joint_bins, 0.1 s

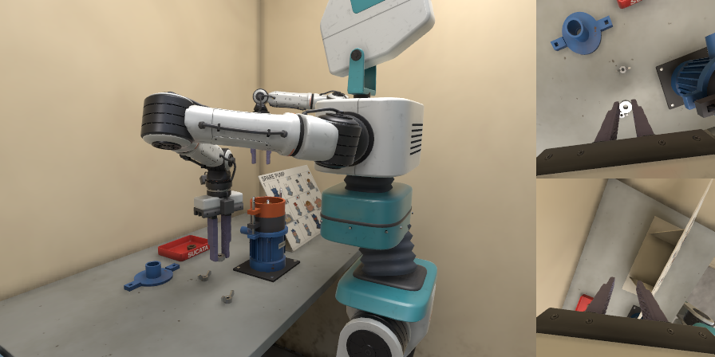R joints 115 37 -110 65 -70 95 -80, 566 -300 302, 0 0 -100, -97 -26 0, 50. L joints 101 48 -115 121 -93 71 58, 379 197 104, 1 0 -100, -24 -97 0, 27. Torso joints 400. Base. Camera -190 880 457, 51 -84 -16, -85 -52 1

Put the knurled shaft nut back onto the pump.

128 128 128 128 128 128 128 100 136 124 136 128 140 135 143 1 129 128 128 128
